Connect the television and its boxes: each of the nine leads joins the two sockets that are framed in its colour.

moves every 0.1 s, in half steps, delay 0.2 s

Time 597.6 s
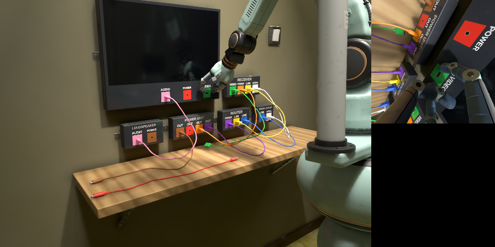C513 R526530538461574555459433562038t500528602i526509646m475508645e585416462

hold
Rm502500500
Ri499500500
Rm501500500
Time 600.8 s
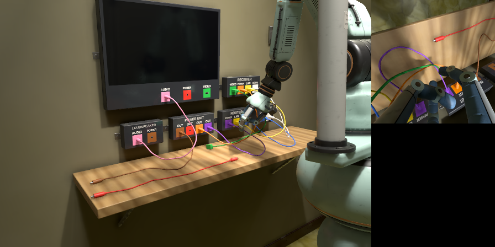C513 R557564514455589507412454513031t500528602i519510647m482510647e591425483

R500500498
hold
R500502500
R492520501500500498500
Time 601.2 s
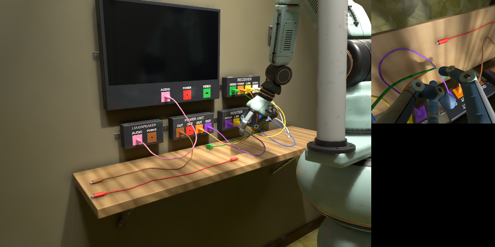C513 R557567514455589506412455512031t500528602i519510647m482510647e590428486

R488536499500500496500
R490534499
R496522500
R500512500
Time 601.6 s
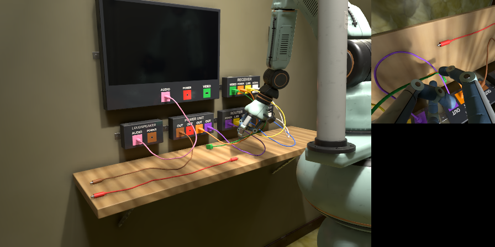C513 R556572514457590506411456512031t500528602i519510647m482510647e588431489

hold
hold
Ri492496500m508495500
Ri483491494m517491494
Ri483490493m517490493
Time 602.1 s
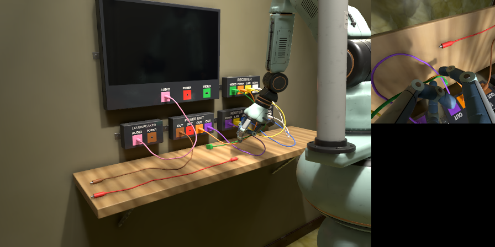C513 R555574514457590506411456512031t500528602i519510647m482510647e587434492

Ri487493494m513493494
Ri491496496
hold
hold
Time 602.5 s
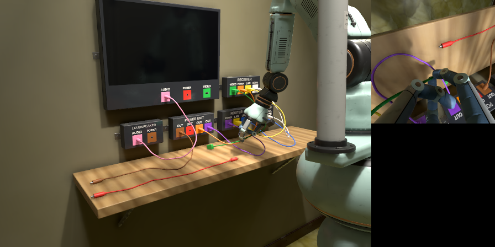C513 R555574514457590506411456512014t500528602i508502644m492502644e587434492

hold
hold
hold
R502488500500502502500
R502476500500506504500
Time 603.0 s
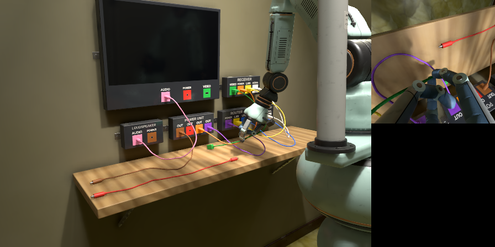C513 R555574514457590506411456512013t500528602i508501644m492501644e587433492

R502466500501508506500
R504460498501510508500
R502464498501508508500
R500476500501506506500
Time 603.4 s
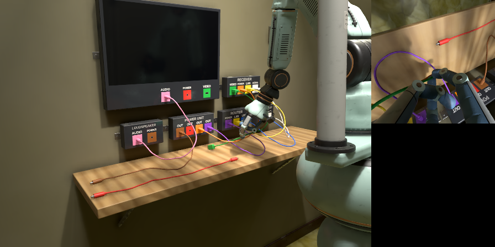C513 R556570514454589508413454515013t500528602i508501644m492501644e589430488

R500488500
hold
hold
hold
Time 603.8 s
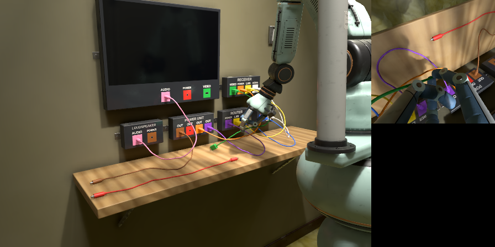C513 R556564514451587511415450519013t500528602i508501644m492501644e591426484

hold
hold
R500486502500506502500
R498470504500512504500
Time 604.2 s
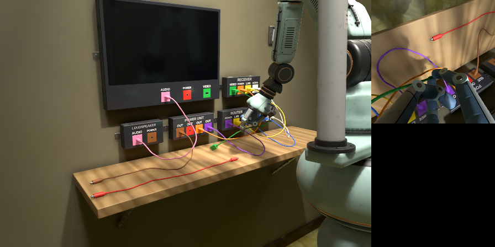C513 R556564514451587511415450519013t500528602i508501644m492501644e591426484

R496454504503514506500
R492446505503514508500
R491444507503514508500
R491444509503514508500
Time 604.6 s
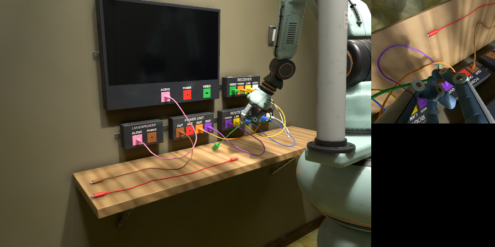C513 R555558515450585515418448525013t500528602i508501644m492501644e593422478

R489442509503512508500
R487444511503508506500
R483446512503500506500
R481446512501494506500
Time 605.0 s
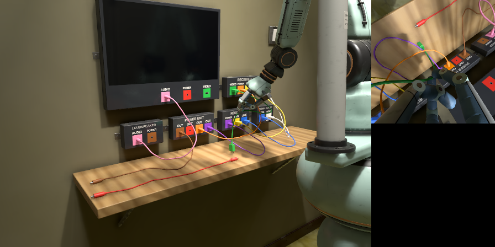C513 R553545517447582522424443531013t500528602i508501644m492501644e596416467

R479452512501486506500
R479458508503478506500
R480472504503472506500
R484484500500470504500
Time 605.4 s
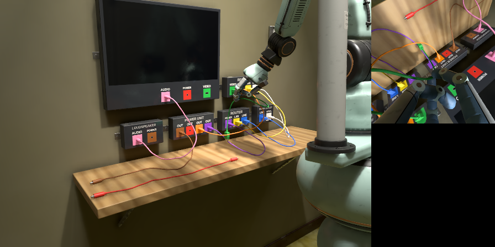C513 R549534519443579521426439528013t500528602i508501644m492501644e598413459

R487498495500472502500
R489504491500470502500
R491510489500470502500
R493516489500470500500
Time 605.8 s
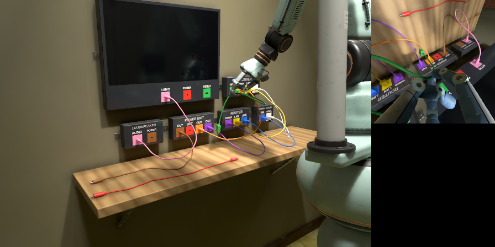C513 R545530519438578509423437511013t500528602i508501644m492501644e598413461

R493522487500472500500
R494530482500472500500
R498542478500472498500
R502550480500478496500
